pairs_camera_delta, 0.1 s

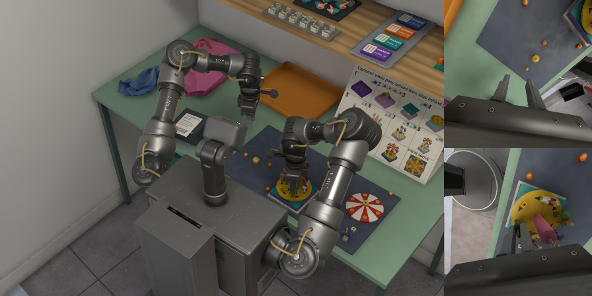R 243 135 1912, 5 70 71, 19 -71 68, 11. L 107 -97 2066, 5 70 71, -26 70 -67, 34. Base. Camera 1566, -5 -70 -71

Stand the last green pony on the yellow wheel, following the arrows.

R: position x=+0 y=+0 z=+0 grip=+10 | L: position x=+0 y=+0 z=+0 | base forward=+0 left=+0 turn_left=+0.0
